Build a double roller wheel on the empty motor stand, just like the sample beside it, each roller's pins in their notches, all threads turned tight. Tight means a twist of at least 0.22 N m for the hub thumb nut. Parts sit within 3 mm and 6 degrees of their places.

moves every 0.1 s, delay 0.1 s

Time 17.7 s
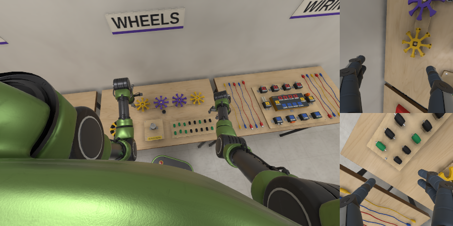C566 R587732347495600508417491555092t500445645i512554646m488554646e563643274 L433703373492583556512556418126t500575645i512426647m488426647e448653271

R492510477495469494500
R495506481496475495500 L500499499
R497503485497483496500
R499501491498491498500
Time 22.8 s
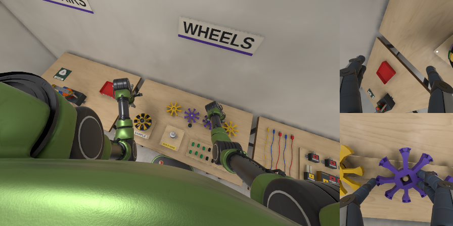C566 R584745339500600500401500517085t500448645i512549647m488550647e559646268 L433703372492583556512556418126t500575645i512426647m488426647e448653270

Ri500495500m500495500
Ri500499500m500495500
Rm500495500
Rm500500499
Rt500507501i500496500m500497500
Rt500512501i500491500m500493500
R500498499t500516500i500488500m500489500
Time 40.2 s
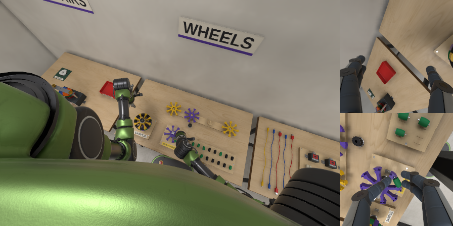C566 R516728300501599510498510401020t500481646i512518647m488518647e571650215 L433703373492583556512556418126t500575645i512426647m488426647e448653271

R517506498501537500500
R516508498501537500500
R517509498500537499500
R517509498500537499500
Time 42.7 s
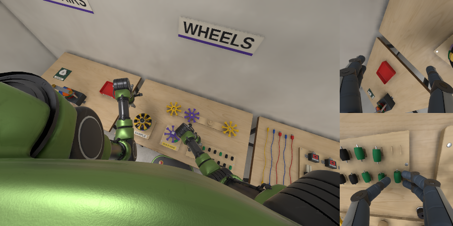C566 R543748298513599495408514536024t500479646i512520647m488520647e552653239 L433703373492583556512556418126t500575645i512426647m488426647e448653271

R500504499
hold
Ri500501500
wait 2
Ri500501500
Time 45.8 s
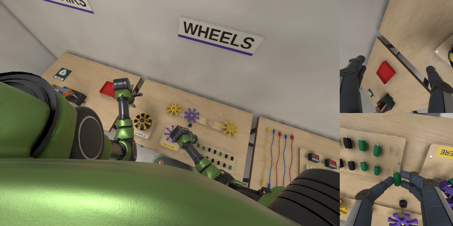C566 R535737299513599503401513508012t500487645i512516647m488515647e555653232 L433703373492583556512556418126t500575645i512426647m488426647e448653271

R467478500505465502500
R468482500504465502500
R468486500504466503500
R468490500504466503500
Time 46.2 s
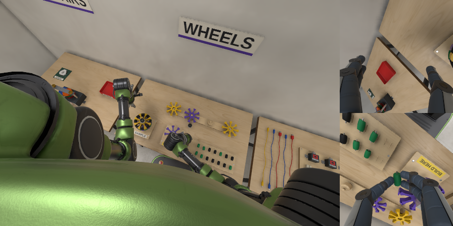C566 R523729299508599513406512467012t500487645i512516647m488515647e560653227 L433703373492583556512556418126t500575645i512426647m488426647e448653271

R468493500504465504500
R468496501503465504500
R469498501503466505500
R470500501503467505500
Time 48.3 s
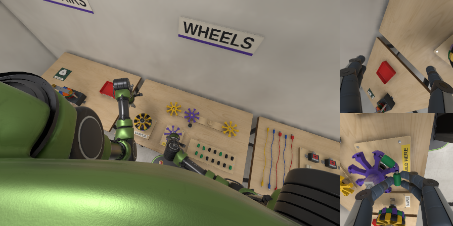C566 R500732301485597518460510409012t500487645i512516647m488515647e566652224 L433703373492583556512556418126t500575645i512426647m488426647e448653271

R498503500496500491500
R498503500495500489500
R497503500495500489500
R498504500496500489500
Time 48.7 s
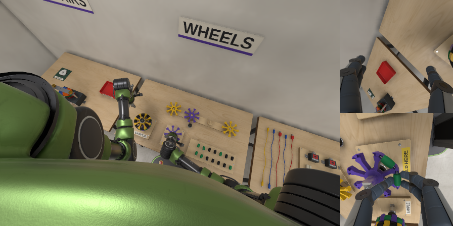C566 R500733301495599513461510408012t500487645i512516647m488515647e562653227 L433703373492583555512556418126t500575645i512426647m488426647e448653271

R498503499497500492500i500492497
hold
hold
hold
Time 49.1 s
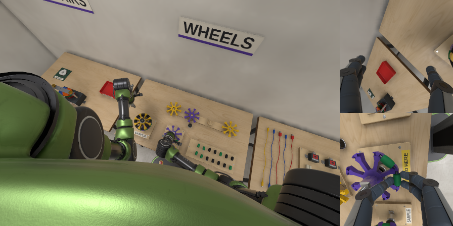C566 R499734301504599510462511408012t500487645i512516646m488515647e557653231 L433703373492583555512556418126t500575645i512426647m488426647e448653271

Rt500505498i500495498m500494498
Rt500502499i500498499m500498499
Rt500499500i500501500m500501500
Rt500498500i500502500m500502500
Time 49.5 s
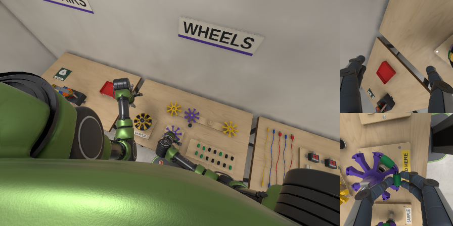C566 R499734301504599510462510408013t500486645i512516646m488515647e557653231 L433703373492583556512556418126t500575645i512426647m488426647e448653271

Rt500497500i500503500m500503500
Ri500503500m500503500
Rt500498500i500501500m500502500
Rt500498500i500499500m500501500
R501498499t500498500m500499500
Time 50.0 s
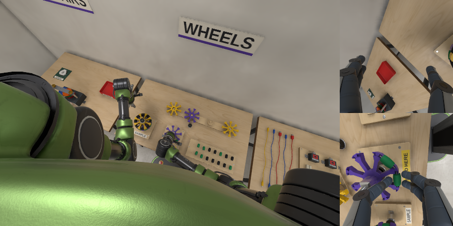C566 R499734301504599510462510408019t500483646i512519646m488519647e557653231 L433703373492583555512556418126t500575645i512426647m488426647e448653271

R503488499500502500500
R507478499500505500500
R517479498500515500500
R529487496499524500500
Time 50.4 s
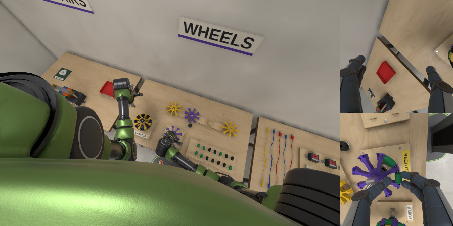C566 R501730301504599510459510410020t500481646i512518646m488518647e558653230 L433703373492583556512556418126t500575645i512426647m488426647e448653271

R538495495499531500500
R541498495499534500500
R542501495500535500500
R542503494500536500500
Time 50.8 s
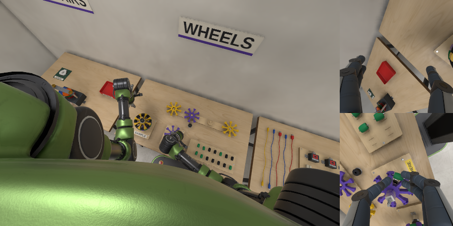C566 R513728300507600506429509431020t500481646i512518646m488518647e560653228 L433703373492583556512556418126t500575645i512426647m488426647e448653271

R542506494500535500500
R542508495499535500500
R541511495499535500500
R541514495500535500500
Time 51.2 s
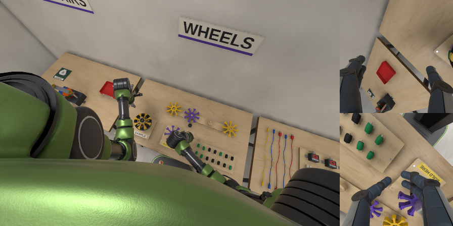C566 R528730298508600503406508467020t500481646i512518646m488518647e560653226 L433703373492583556512556418126t500575645i512426647m488426647e448653271

R541517495500535500500
R542519495500535500500
R541519495500534500500
R538519495500532500500
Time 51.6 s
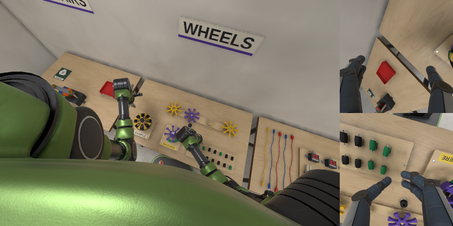C566 R543736296507600499401507509020t500481646i512518646m488518647e559653226 L433703373492583556512556418126t500575645i512426647m488426647e448653271

R529520496501524500500
R519521497501516500500
R509515498
hold
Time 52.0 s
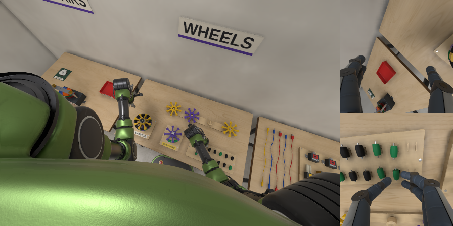C566 R552744295506600497407507537020t500481646i512518646m488518647e557653228 L433703373492583556512556418126t500575645i512426647m488426647e448653271

hold
R500500499500500500500
hold
R500501499t500497500i500503500m500503500
R500505499
R499511499t500498500m500502500
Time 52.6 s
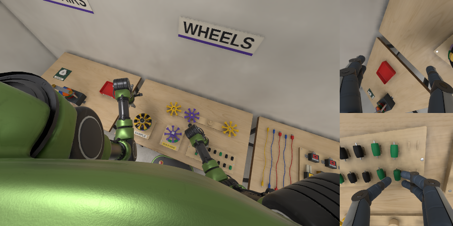C566 R553745295506600497408507538021t500480646i512518646m488518647e556653229 L433703373492583556512556418126t500575645i512426647m488426647e448653271

R499514499500499500500
R500514499
R500509499
hold
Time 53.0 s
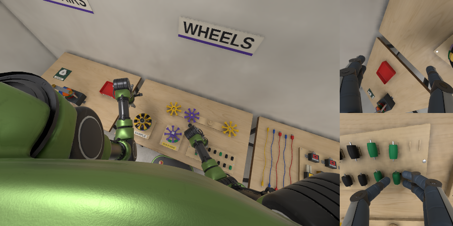C566 R553749295506600497407507537025t500478646i512521646m488520647e556653231 L433703373492583555512556418126t500575645i512426647m488426647e448653271

hold
hold
Rt500504500i500496500m500496500
Rt500505500m500495500
Rt500505500i500496500m500495500
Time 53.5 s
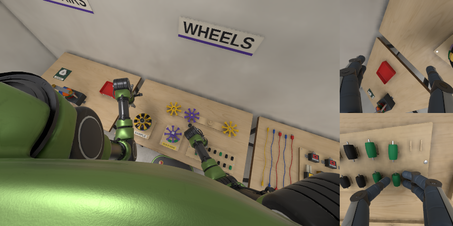C566 R552750295506600497407507537024t500479646i512520646m488520647e556653231 L433703373492583556512556418126t500575645i512426647m488426647e448653271

Rt500505500i500496500m500495500
Rt500505500i500496500m500495500
Rt500501500i500496500m500499500
Rt500502499i500499500m500498499
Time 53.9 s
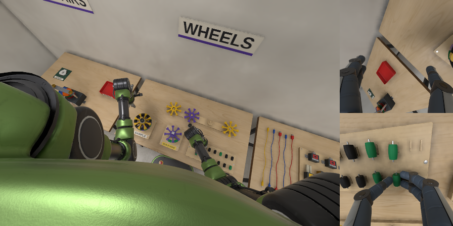C566 R552750295506600497407507537014t500484646i512516647m488515647e556653231 L433703373492583556512556418126t500575645i512426647m488426647e448653271

Rt500506498i500497499m500496498
Rt500509496i500495498m500493497
Rt500510496i500494497
R500498500m500493498
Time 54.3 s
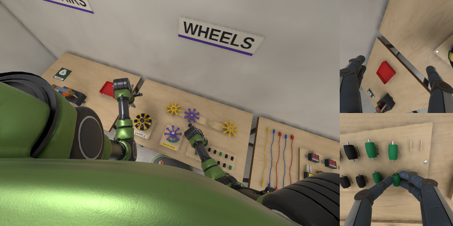C566 R552750295506600497407507537012t500485646i512515647m488514647e556653231 L433703373492583556512556418126t500575645i512426647m488426647e448653271

R497488500500499500500i500494498m500492498
R492476501501497499500
R475468504502491499500m500492497
R457465508504485498500
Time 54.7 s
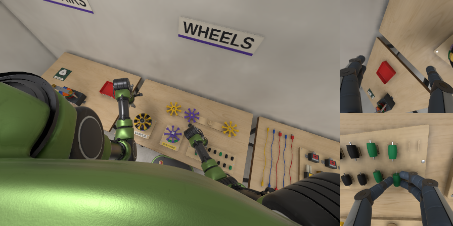C566 R551747295507600498407507536012t500486645i512515646m488514647e556653230 L433703373492583555512556418126t500575645i512426647m488426647e448653271

R443465510505480498500
R438466511506478498500
R436467511506477499500
R436468511506477499500
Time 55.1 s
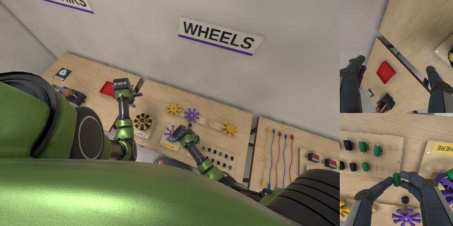C566 R534734299509599505402508516012t500486645i512515646m488514647e556653230 L433703373492583556512556418126t500575645i512426647m488426647e448653271

R434471512507476500500
R433478512507476500500
R434491512507476501500
R438505511506477501500
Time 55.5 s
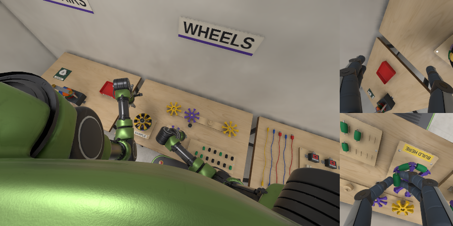C566 R511724304508598516401510488012t500486645i512515646m488514647e551653235 L433703373492583555512556418126t500575645i512426647m488426647e448653271

R454517507504483501500
R472521504503489501500
R489516501
hold
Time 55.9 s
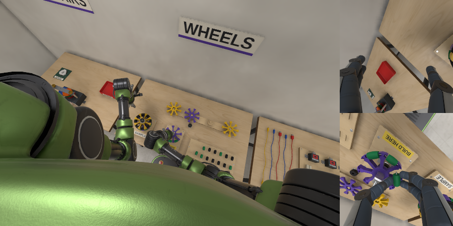C566 R493728307503597522406511467012t500486645i512515646m488514647e543652241 L433703373492583555512556418126t500575645i512426647m488426647e449653271

hold
R501500499
hold
R500500499500499500500
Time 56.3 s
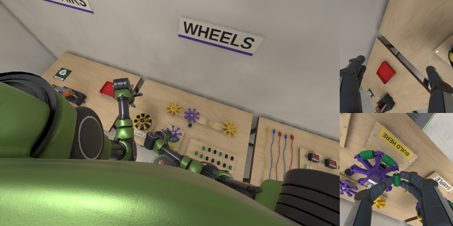C566 R492730308502597523407510465012t500486645i512515646m488514647e542652241 L433703373492583556512556418126t500575645i512426647m488426647e448653271

R500501499500497500500
R500502499500495500500
R500503499500495500500
R500503499
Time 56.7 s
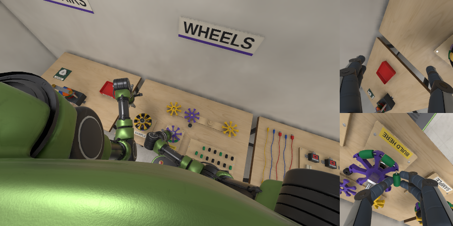C566 R492731308502597523408510462012t500486645i512515646m488514647e543652241 L433703373492583555512556418126t500575645i512426647m488426647e448653271

R501504498
R501503498
R501503498497500498500
R500503500493500497500
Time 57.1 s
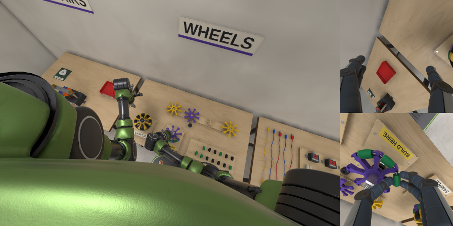C566 R492732308501597523409510460012t500486645i512515646m488514647e542652241 L433703373492583556512556418126t500575645i512426647m488426647e448653271

R499503501490500495500
R499503502489501495500
R499503501489501495500
R500503501490500496500
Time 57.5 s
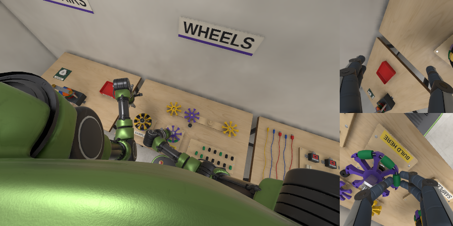C566 R492734308506599513409511459012t500486645i512515646m488514647e538651245 L433703373492583556512556418126t500575645i512426647m488426647e448653271

hold
hold
hold
hold
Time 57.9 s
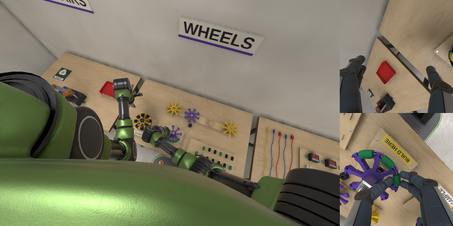C566 R492734308510599504410510458012t500486645i512515646m488514647e534649248 L433703372492583555512556418126t500575645i512426647m488426647e449653270

Rt500504499i500497499m500496499
Rt500499500i500499500m500499500
Rt500499500i500502500m500501500
Rt500498500i500503500m500503500
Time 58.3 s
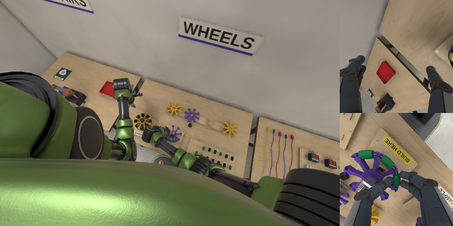C566 R492734308509599504410510458014t500484646i512515647m488514647e534649249 L433703373492583555512556418126t500575645i512426647m488426647e448653271

Rt500498500i500503500m500503500
hold
Rt500498500i500501500m500502500
hold
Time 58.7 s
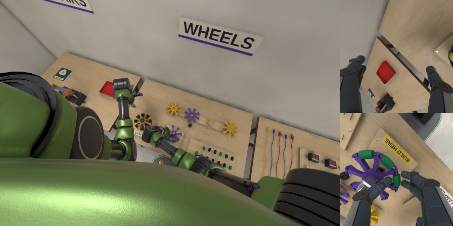C566 R492734308509599504410510458019t500482646i512518647m488517647e534649249 L433703373492583556512556418126t500575645i512426647m488426647e448653271

R502493498500501500500
R504482497500502500500
R517477492500508501500
R535480483499516502500
R553487475498524505500
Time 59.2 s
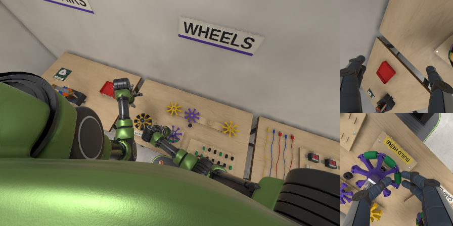C566 R494730307509599504408510461020t500481646i512518647m488518647e537650247 L433703372492583555512556418126t500575645i512426647m488426647e449653270

R562493470498528507500
R565500469499530508500
R564507468500530506500
R562515469500529502500
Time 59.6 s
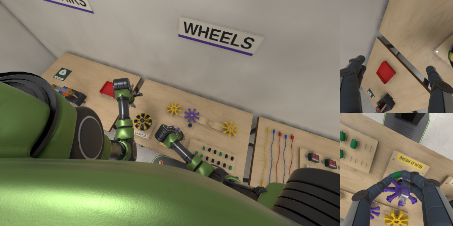C566 R513727298502600500400502491020t500481646i512518647m488518647e552653235 L433703373492583556512556418126t500575645i512426647m488426647e448653271

R560522470500528499500
R557527472499527497500
R554529473498526495500
R545529477498522494500
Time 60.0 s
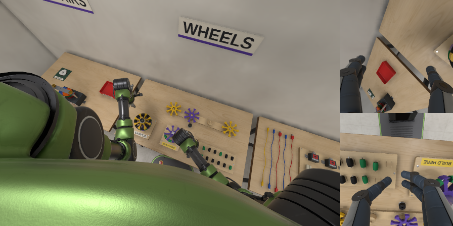C566 R534734288500600500403500526020t500481646i512518647m488518647e561653223 L433703373492583556512556418126t500575645i512426647m488426647e448653271

R531528484499515495500
R516522491499508497500
R507512496
R502504499500501499500
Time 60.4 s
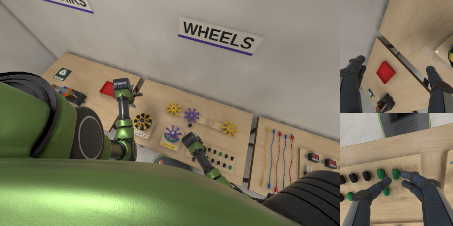C566 R547743282505600497411506546020t500481646i512518647m488518647e561652220 L433703373492583556512556418126t500575645i512426647m488426647e448653271

hold
hold
hold
R500505499500499500500t500497500i500502500m500502500
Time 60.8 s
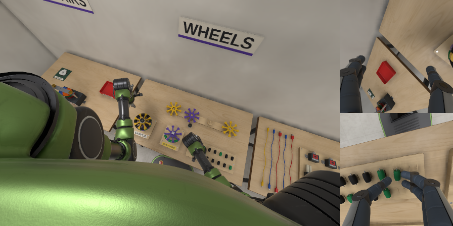C566 R547745282506600497412507547020t500481646i512518647m488518647e561652221 L433703373492583556512556418126t500575645i512426647m488426647e448653271

R500511499500498500500
R500515499
R500514499
R500509500
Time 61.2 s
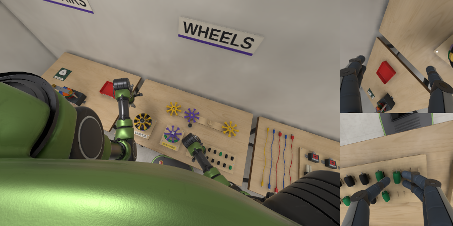C566 R547748282506600497411507545025t500478646i512520647m488520647e560653222 L433703373492583556512556418126t500575645i512426647m488426647e448653271

hold
hold
hold
Rt500505500i500496500m500495500
Ri500495500m500494500
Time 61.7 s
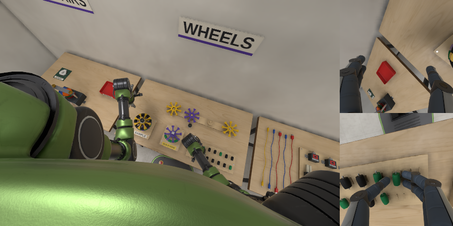C566 R547750282506600497411507545025t500478646i512520647m488520647e559653223 L433703373492583556512556418126t500575645i512426647m488426647e448653271

Rt500506500i500495500m500494500
Rt500506500i500495500m500494500
Rt500506500i500495500m500494500
Rt500502499i500499499m500497499
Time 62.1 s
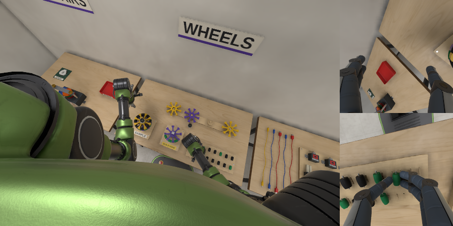C566 R547750282506600497411507545013t500484646i512515647m488514648e559653223 L433703373492583556512556418126t500575645i512426647m488426647e448653271

Rt500505497i500497498m500495497
Rt500508496i500494497m500493496
R499498499t500509496i500493498m500493497
R498488500501500501500
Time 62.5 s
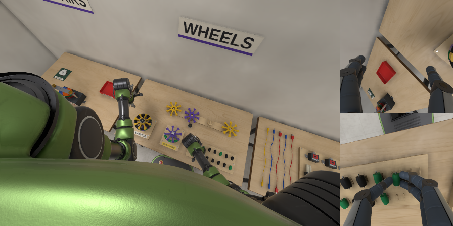C566 R547750282506600497411507545012t500485645i512515646m488513647e559653223 L433703373492583556512556418126t500575645i512426647m488426647e448653271

R494476503502499502500i500494498
R481466512505499505500
R467461521508499508500
R456460527511499511500
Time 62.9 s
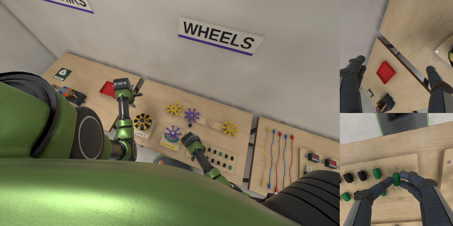C566 R543742284503600500410502544012t500485645i512514646m488513647e561652221 L433703373492583556512556418126t500575645i512426647m488426647e448653271

R452460530512499512500
R451460531512500513500
R450460532512500513500
R449463532511500510500
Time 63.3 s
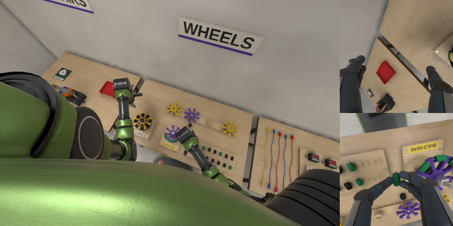C566 R526727296489598514411483543012t500485645i512514646m488513647e561653222 L433703373492583555512556418126t500575645i512426647m488426647e448653271

R448467534509500507500
R445479535508500503500
R444493536506500500500
R448512532503500493500
